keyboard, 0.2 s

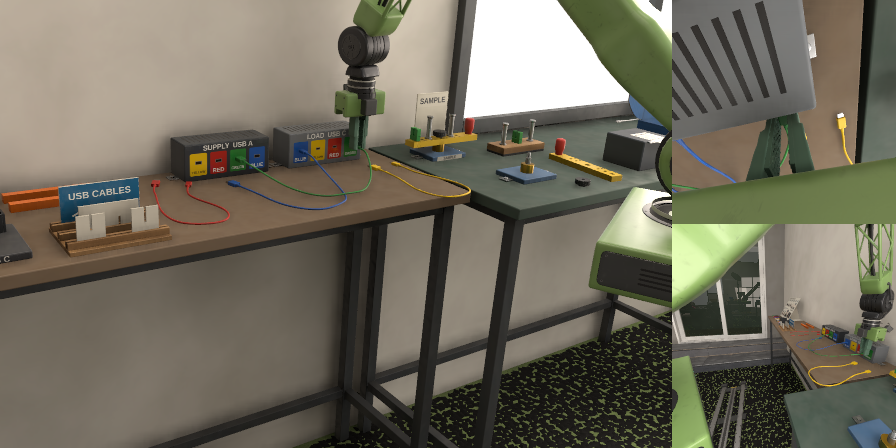R 74 458 1722, 0 100 1, 83 0 56, 11. Base. Camera 490, 2 35 94, 100 -5 0

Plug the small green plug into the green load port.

> w1 x11
